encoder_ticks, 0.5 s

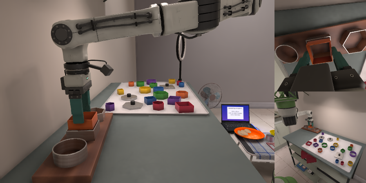R joints -70 78 90 50 -81 -83 3, 805 410 89, 0 -1 -100, 29 -96 1, 67. Torso joints 435. Base. Camera 487 877 289, 29 -93 -25, -96 -29 -3
1250,2938,3067,2617,1127,1104,2081,67,435,0,0,2048

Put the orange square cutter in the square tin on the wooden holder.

1256,2917,3068,2601,1141,1123,2089,65,435,0,0,2048
